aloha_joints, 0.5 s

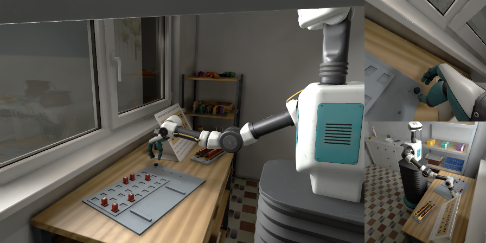R joints 58 -2 44 -10 -61 15, 725 -230 59, -1 0 -100, 98 -20 -1, 29, tips 15 25 125, 24 69 126, 7 69 125, -10 40 66, -22 39 59. Torso joints 287. Base. Camera 134 749 544, 40 -88 -25, -91 -41 2
[1.006, -0.036, 0.771, -0.178, -1.071, 0.259, 0.30, 0.015, 0.025, 0.125, 0.024, 0.069, 0.126, 0.007, 0.069, 0.125, -0.010, 0.040, 0.066, -0.022, 0.039, 0.059, 0.287, 0.000, 0.000, 0.000]

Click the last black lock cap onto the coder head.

[1.002, -0.035, 0.670, -0.188, -0.969, 0.279, 0.31, 0.015, 0.024, 0.125, 0.024, 0.069, 0.126, 0.007, 0.069, 0.125, -0.010, 0.040, 0.067, -0.021, 0.039, 0.059, 0.287, 0.000, 0.000, 0.000]
